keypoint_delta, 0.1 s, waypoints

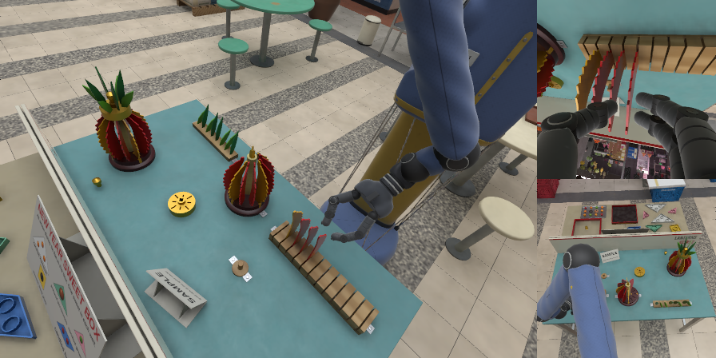R 269 625 376, -64 70 -32, 55 13 -82, 24, tips 0 -24 177, 15 22 178, -15 23 178. Base. Camera 813, 10 76 65, 99 -13 0

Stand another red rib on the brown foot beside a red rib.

R498502498502501496497500503t500503500i500497500m500497500
